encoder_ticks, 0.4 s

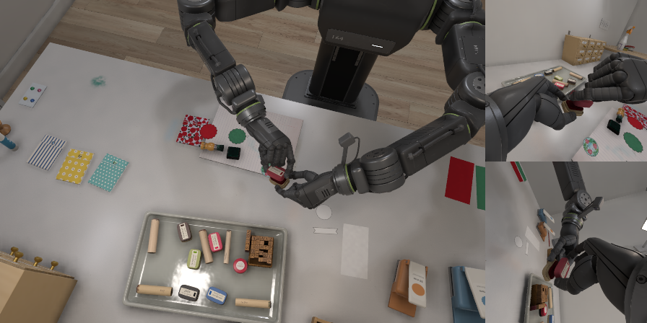R joints 98 51 -87 95 104 -28 -43, 636 -127 138, 65 20 -73, 19 89 41, 21, tips 13 19 104, 13 68 104, 6 38 53, -9 35 47, -18 35 43. L joints 98 12 -92 55 131 -41 23, 645 -100 116, -29 -72 -63, -92 38 -2, 9, tips 14 -27 103, 13 -60 105, 5 -37 56, -8 -33 50, -18 -33 45. Torso joints 447. Camera 921 -96 797, -39 -14 -91, -30 95 -2
3167,2631,1053,3124,3230,1724,1554,21,13,19,104,13,68,104,6,38,53,-9,35,47,-18,35,43,3158,2190,998,2676,3538,1583,2306,9,14,-27,103,13,-60,105,5,-37,56,-8,-33,50,-18,-33,45,447

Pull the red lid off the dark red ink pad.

3185,2640,1076,3119,3250,1687,1547,6,18,59,84,20,20,83,6,38,53,-9,35,47,-17,34,43,3158,2190,998,2675,3538,1583,2306,0,19,-64,82,21,-17,81,5,-38,53,-8,-34,47,-18,-34,44,447
